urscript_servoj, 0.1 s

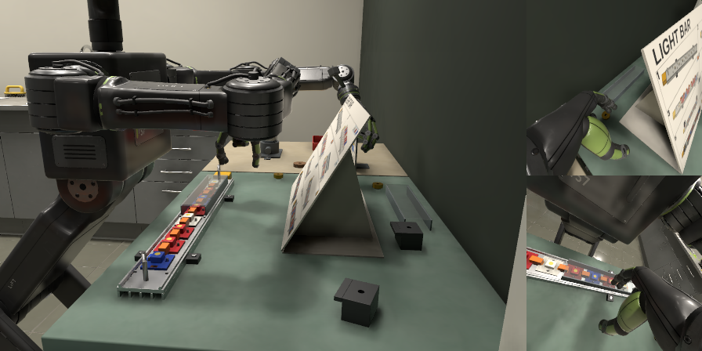R joints 88 4 -83 94 123 -84 -70, 279 93 124, 1 0 -100, -94 34 -1, 71, tips 15 4 124, 24 90 126, 7 90 125, -10 40 66, -21 39 59. L joints 87 55 -85 60 125 -73 -20, 557 328 123, -32 -38 -87, -86 50 9, 72, tips 14 -3 124, 23 -90 126, 6 -90 125, -10 -40 66, -22 -39 60. Torso joints 378. Base. Camera 457 -873 368, -12 95 -28, 99 12 0
servoj([1.5368, 0.0689, -1.4523, 1.6397, 2.1431, -1.4659, -1.2232]) # right
rq_move(67) # right
set_thumb([0.015, 0.004, 0.124]) # right
set_index([0.024, 0.090, 0.126]) # right
set_middle([0.007, 0.090, 0.125]) # right
set_ring([-0.010, 0.040, 0.066]) # right
set_little([-0.021, 0.039, 0.059]) # right
servoj([1.5256, 0.9583, -1.4799, 1.0397, 2.1738, -1.2765, -0.3411]) # left
rq_move(65) # left
set_thumb([0.014, -0.003, 0.124]) # left
set_index([0.023, -0.090, 0.126]) # left
set_middle([0.006, -0.090, 0.125]) # left
set_ring([-0.010, -0.040, 0.066]) # left
set_little([-0.022, -0.039, 0.060]) # left
set_torso([0.378])
set_base([0.000, 0.000, 0.0000])

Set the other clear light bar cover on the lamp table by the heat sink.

rq_move(68) # right
set_index([0.024, 0.090, 0.125]) # right
set_middle([0.007, 0.091, 0.125]) # right
servoj([1.5162, 0.8433, -1.5314, 0.9010, 2.2259, -1.1880, -0.2679]) # left
set_thumb([0.015, -0.004, 0.124]) # left
set_middle([0.006, -0.091, 0.125]) # left
set_little([-0.021, -0.039, 0.060]) # left
set_base([0.000, 0.000, 0.0002])
